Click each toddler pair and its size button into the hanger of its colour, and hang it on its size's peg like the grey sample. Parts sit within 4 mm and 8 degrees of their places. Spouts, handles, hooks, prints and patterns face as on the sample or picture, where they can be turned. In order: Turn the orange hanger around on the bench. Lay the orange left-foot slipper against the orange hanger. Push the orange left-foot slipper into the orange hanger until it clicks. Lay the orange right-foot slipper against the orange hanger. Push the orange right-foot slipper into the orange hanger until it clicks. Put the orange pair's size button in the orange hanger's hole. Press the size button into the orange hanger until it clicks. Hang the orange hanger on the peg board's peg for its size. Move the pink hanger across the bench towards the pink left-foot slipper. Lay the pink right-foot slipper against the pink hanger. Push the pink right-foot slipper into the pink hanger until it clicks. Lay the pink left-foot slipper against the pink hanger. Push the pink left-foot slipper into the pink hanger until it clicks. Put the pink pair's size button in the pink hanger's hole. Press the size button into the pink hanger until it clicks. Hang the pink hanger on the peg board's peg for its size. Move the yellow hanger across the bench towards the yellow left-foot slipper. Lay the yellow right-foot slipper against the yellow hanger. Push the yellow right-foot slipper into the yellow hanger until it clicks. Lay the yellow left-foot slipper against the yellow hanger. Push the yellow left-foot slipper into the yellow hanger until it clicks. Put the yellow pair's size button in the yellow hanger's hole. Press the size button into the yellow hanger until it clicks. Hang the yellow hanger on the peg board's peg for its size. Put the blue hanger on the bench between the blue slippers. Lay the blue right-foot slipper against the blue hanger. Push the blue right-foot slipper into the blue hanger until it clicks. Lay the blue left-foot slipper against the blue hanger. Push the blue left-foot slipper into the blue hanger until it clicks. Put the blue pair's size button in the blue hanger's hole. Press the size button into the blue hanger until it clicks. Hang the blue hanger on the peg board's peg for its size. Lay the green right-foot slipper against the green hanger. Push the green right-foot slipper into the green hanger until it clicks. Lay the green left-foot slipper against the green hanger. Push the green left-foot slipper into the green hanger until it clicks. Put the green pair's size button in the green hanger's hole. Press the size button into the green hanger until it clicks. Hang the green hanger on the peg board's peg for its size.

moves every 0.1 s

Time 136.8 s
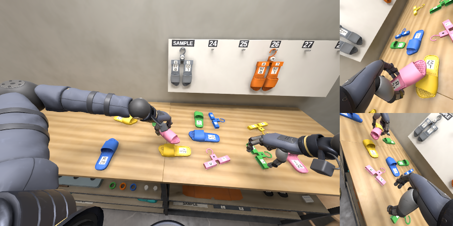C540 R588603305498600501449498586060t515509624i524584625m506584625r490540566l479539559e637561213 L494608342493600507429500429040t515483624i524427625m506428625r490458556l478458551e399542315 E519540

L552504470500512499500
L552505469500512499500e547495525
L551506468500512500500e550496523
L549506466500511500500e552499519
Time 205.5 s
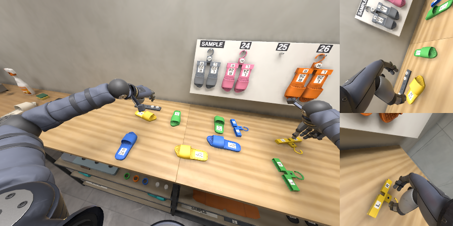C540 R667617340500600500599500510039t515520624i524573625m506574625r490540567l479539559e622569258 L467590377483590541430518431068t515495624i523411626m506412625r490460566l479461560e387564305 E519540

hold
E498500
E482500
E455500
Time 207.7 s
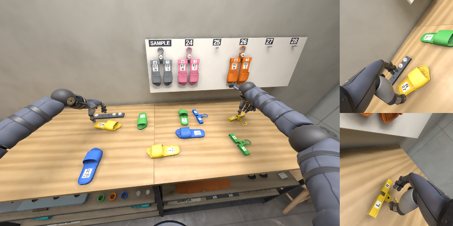C540 R618617390500600500590500544039t515520624i524573625m506574625r490540567l479539559e604569298 L396610373488599505480502402068t515495624i523411626m506412625r490460566l479461560e373569271 E499540

L487511510497497498500
L493505505
hold
hold
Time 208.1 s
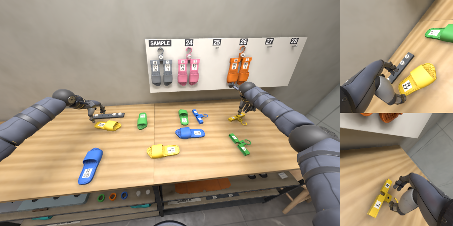C540 R618617390500600500590500544039t515520624i524573625m506574625r490540567l479539559e604569298 L392613376490599502483500401068t515495624i523411626m506412625r490460566l479461560e375570274 E499540

hold
hold
R502510499
R504521497500501500500
R505528497
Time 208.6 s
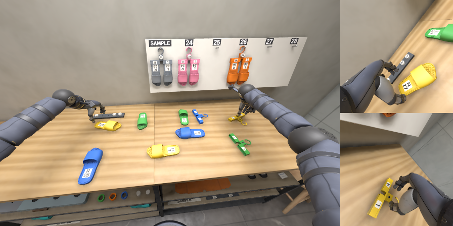C540 R619621389500600500590500543039t515520624i524573625m506574625r490540567l479539559e604571297 L392613376490599502483500401068t515495624i523411626m506412625r490460566l479461560e375570274 E499540

R505528498
R502523499
R500514499
R500507499
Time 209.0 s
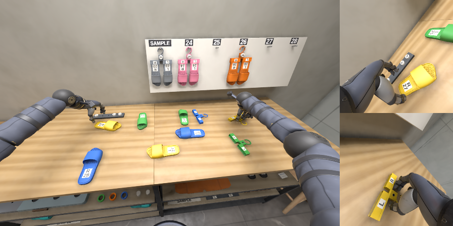C540 R620631389500600500590500543039t515520624i524573625m506574625r490540567l479539559e603575297 L392613376489599502483500401068t515495624i523411626m506412625r490460566l479461560e375570274 E499540

hold
hold
hold
Rt500504500i500496500m500495500
R500500500
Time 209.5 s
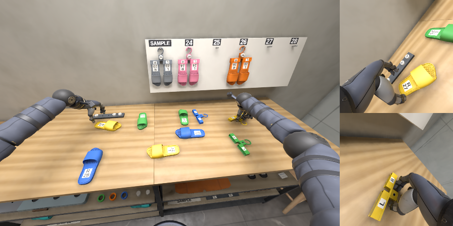C540 R620631389500600500590500543039t515520624i524573625m506574625r490540567l479539559e603576297 L392613376489599502483500401068t515495624i523411626m506412625r490460566l479461560e375570274 E499540

Rt500504500i500496500m500495500
Rt500504500i500496500m500495500
Ri500496500m500495500
Rt500503500i500496500m500495500
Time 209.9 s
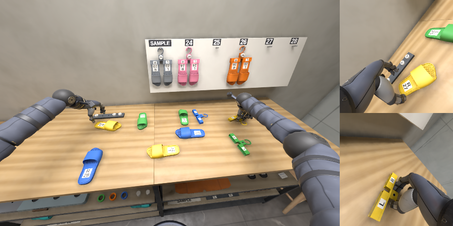C540 R620631389500600500590500543027t515525624i524567625m506566625r490540567l479539559e603576297 L392613376489599502483500401068t515495624i523411626m506412625r490460566l479461560e375570274 E499540

Rt500499500i500496500m500501500
R500499500t500499500i500496500m500501500
R500491500t500503499i499500500m500498499r500500499
R500480500t501509499i500499500m500495499r500500498l500500499
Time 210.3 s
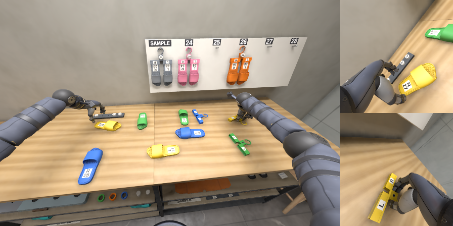C540 R620630389500600500590500543027t515524624i524565626m506566625r490540566l479539559e603575297 L392613376489599502483500401068t515495624i523411626m506412625r490460566l479461560e375570274 E499540

R499468498501498500500t501513498i499497499m500493498r500500497l500500497
R495462495500493500500t501512497i500495498r500500497
R483469486500485500500t500512497i499493498m500492498r500500497l501500497e526489481
R469480476500478500500r500500497e532493472
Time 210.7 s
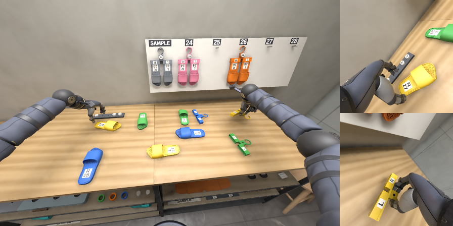C540 R617616386500600501585499553024t515526624i524565625m507565626r490540563l479540556e611570292 L392613376490599502483500401068t515495624i523411626m506412625r490460566l479461560e375570274 E499540

R460487467499472500500r500500497l501501498
R456489464499466501500m499493497r500500497l500500498
R455490464500462501500
R455491465500461501500t501512497r500501497l500500498
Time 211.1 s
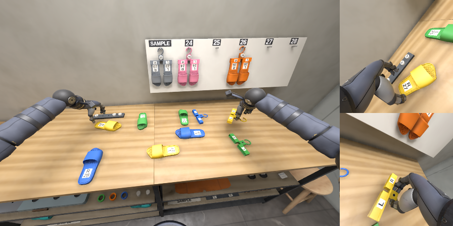C540 R599611372501600501550499586024t515526624i523565625m506564626r490540560l479540554e623569278 L392613376490599502483500401068t515495624i523411626m506412625r490460566l479461560e375570274 E499540

R456494466499461500500
R457497466499461500500
R458500467499461501500i500495499r500501499l500501499e511494481
R458503467499461501500e509495484
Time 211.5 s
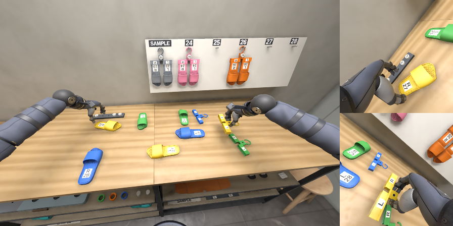C540 R580609357501600500495500600024t515526624i524565625m506564625r490541557l479540552e630567268 L392613376490599502483500401068t515495624i523411626m506412625r490460566l479461560e375570274 E499540

R457506467500461501500e505497490
R456509466500461501500t500512497r499501499l500501499
R454510465499462501500
R452512463499463501500
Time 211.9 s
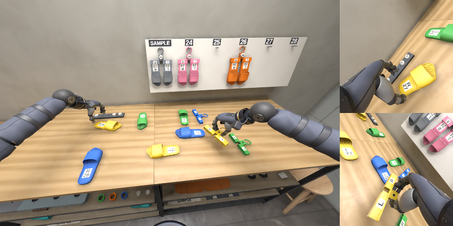C540 R561612342501600501441500581024t515526624i524565625m506564625r490542556l478542551e631567265 L392613376489599502483500401068t515495624i523411626m506412625r490460566l479461560e375570274 E499540

R457518466500468501500
R465528473500474500500
R478532483499483500500
R490531493499493501500
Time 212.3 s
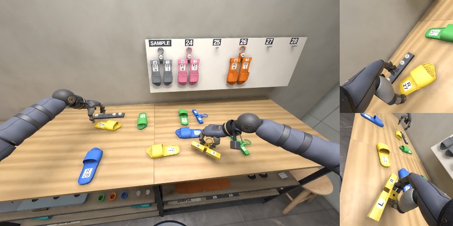C540 R546623330501600501415501552024t515526624i524565625m506564625r490542556l478542551e628572269 L392613376490599502483500401068t515495624i523411626m506412625r490460566l479461560e375570274 E499540

R498526499
R500520500
R500511499
R500504499
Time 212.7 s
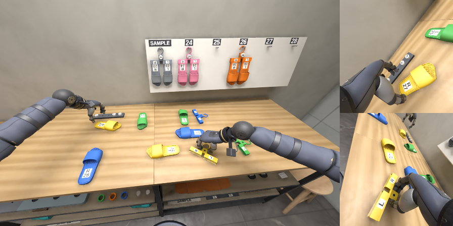C540 R545631330500600500414500551024t515526624i524565625m506564626r490542556l478542551e628575268 L392613376489599502483500401068t515495624i523411626m506412625r490460566l479461560e375570274 E499540

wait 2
Rt500508498i499496499m500495498r500501500
R500500501t500502500i500499500m500499500r500501500
Rt500499500i500501500m500501500r500499500
R500498500t500498500i500503500m500502500r500499500 L501501500
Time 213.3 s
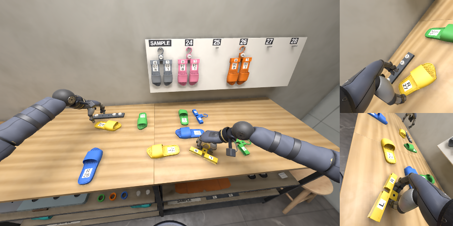C540 R545631330500600500414500551027t515524624i524565626m506566626r490542556l478542551e628575268 L392613376489599502483500401068t515495624i523411626m506412625r490460566l479461560e375570274 E499540

R501492500t500497500i500504500m500503500 L503507500
R501484500t500496500i500505500m500505500l500500501 L505512500
R500475500t500488500i500513500m500514500r500498503l500499501 L505514500
R499469499t500487500i500515500m500516500r500499506l501498505 L505513500500501500500
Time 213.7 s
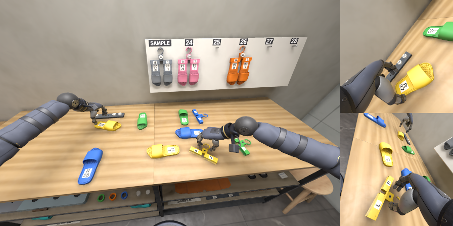C540 R546623330500600500414500551045t515516625i524576626m506576626r490540558l478541552e628573268 L394618376489599502483500401068t515495624i523411626m506412625r490460566l479461560e375572274 E499540

R499472500l500499503
R500481500m500505499r500500503l501499505 L501502500
R500490500r500500502l501499504
Rr500500502
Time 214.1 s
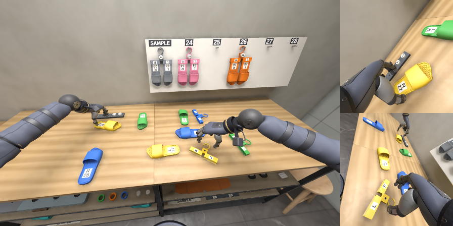C540 R546616330500600500414500551060t515509624i524584626m506584625r490540563l479539558e628571269 L395619376490599502482500402068t515495624i523411626m506412625r490460566l479461560e375573274 E499540

Rr500500502l500500502
R500500500r500500502
Rr500500502l500500501 L500501500
L499508500
L499517500
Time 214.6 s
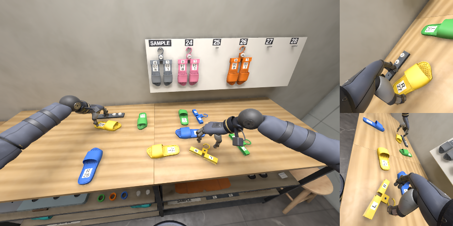C540 R546616330500600500414500551060t515509624i524584626m506584625r490540566l478539560e628571269 L394622376490599502482500402068t515495624i523411626m506412625r490460566l479461560e375573274 E499540

L498523500500499500500e501504500
L498524500
L499518500
L500512499
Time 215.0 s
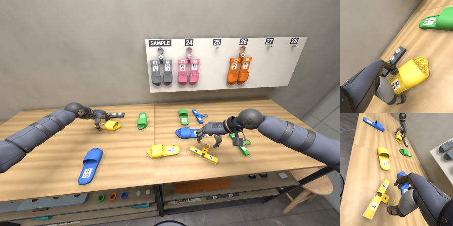C540 R546616330500600500414500551060t515509624i524584626m506584625r490540566l479539560e629571269 L394631376490599502483500401068t515495624i523411626m506412625r490460566l479461560e376576274 E499540

L499506500
hold
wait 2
Lt500493500i500504499m500505500
Li500504500
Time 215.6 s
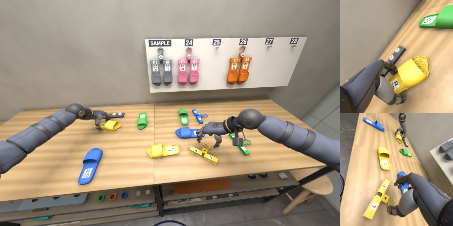C540 R546616330500600500414500551060t515509624i524584626m506584625r490540566l479539560e628571269 L394631376490599502483500401068t515495624i524412626m506412625r490460566l479461560e376576274 E499540

Li500505500m500505500
Lt500495500i500506500m500505500
Lt500500501i500505500m501500500
Li500505500m500499500
Lt500495500i500502500m500502500l500500499
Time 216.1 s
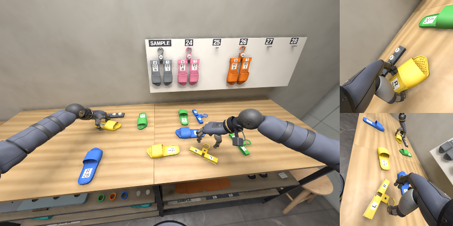C540 R546616330500600500414500551060t515509624i524584626m506584625r490540566l479539560e628571269 L394631376490599502483500401059t515490625i524417625m506416625r490460566l479461560e376576274 E499540

Lt501489499i500503500m500505499r500499498l500500498
Lt501485498i500506500m500507499r500500497l501500497
Lr500500497
R501502502498498501500 L500496499t500487499i499508500m500508499r500500497l501499497
